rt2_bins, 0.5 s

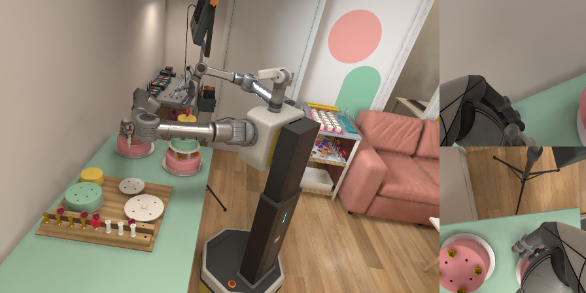R 703 72 340, 7 91 -41, -3 -41 -91, 104, tips 9 -10 133, 25 112 135, 6 113 135, -11 113 131. L 645 450 204, 1 3 -100, -54 -84 -3, 9, tips 16 -36 134, 26 -61 136, 7 -62 135, -11 -47 60. Base. Camera -629 1175 1027, 56 -66 -50, -70 -70 15

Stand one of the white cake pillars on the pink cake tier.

0 128 128 128 128 128 128 0 128 128 128 128 128 128 128 128 128 128 128 128 215 90 130 128 128 98 255 127 128 128 128 128 128 128 128 128 128 128 128 128 128 128
